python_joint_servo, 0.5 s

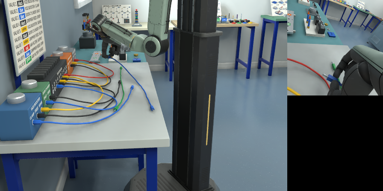R joints 59 -2 112 -39 -100 88, 185 -422 942, 9 -19 -98, -90 -44 0, 0, tips 23 41 129, 25 67 131, 8 54 78, -13 51 69. Torso joints 768. Base. Camera 803 1235 1357, -42 -84 -35, -89 46 -1
arm.servo_j([1.028, -0.027, 1.963, -0.674, -1.742, 1.539])
arm.gripper.move(0.000)
arm.move_thumb(0.023, 0.041, 0.129)
arm.move_index(0.025, 0.067, 0.131)
arm.move_middle(0.008, 0.054, 0.078)
arm.move_ring(-0.013, 0.051, 0.069)
torso.move(0.768)
base.move(0.000, 0.000, 0.000)

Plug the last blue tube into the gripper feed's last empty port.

arm.servo_j([0.929, -0.027, 1.958, -0.587, -1.597, 1.316])
arm.move_thumb(0.025, 0.059, 0.119)
arm.move_index(0.029, 0.050, 0.120)
arm.move_ring(-0.013, 0.052, 0.068)
